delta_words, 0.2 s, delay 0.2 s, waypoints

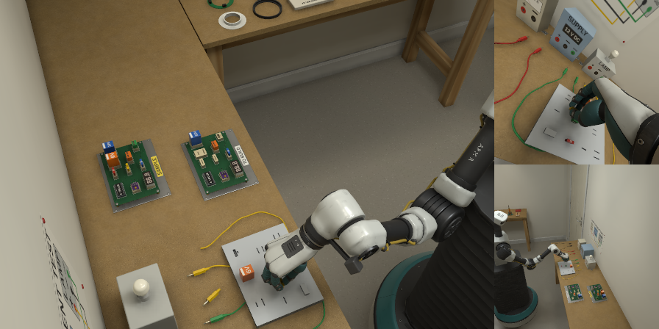R 67 1071 496, -8 100 -3, -92 -8 -38, 0, tips 15 39 124, 23 54 125, 5 53 125, -10 41 58, -21 40 52. Base. Camera 1140, -1 80 60, 100 1 0

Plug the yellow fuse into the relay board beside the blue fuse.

R left 38 up 16 away 89 tipaway 0t502516494i499493497m500493496r500501498l500501499 B500500500
